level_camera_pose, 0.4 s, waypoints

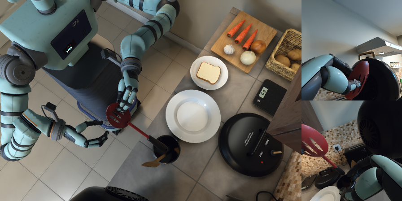R -155 642 117, 78 43 46, 50 3 -87, 26, tips 13 21 104, 18 59 105, 3 60 105. L -88 551 159, -39 38 -84, -50 67 54, 0, tips 14 -35 104, 18 -45 105, 6 -43 104. Camera 989, 0 95 31, 100 0 0
R461661279578543546550503413026t500500500i500500500m500500500 L478638290461538416450567554000t500500500i500500500m500500500

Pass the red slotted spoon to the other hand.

R479653291579538549561464429030t500497500i500501500m500501500 L489637308438547437488574567000t503469482i497522488m498510494
